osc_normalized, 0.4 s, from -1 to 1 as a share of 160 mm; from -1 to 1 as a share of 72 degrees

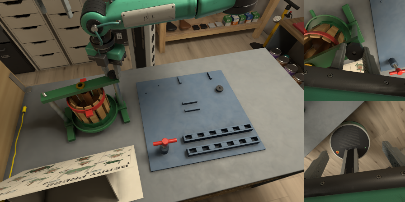R 402 -135 330, 0 0 -100, 0 -100 0, 110. L 559 156 232, -1 0 -100, -4 100 0, 33. Base. Camera 922 426 684, -53 -18 -83, -30 95 -2

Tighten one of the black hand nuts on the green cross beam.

[0.000, 0.000, 0.000, 0.000, 0.000, 0.000, -1.00, 0.000, -0.001, -0.006, 0.000, 0.000, -0.444, 0.57, 0.000, 0.000, 0.000]
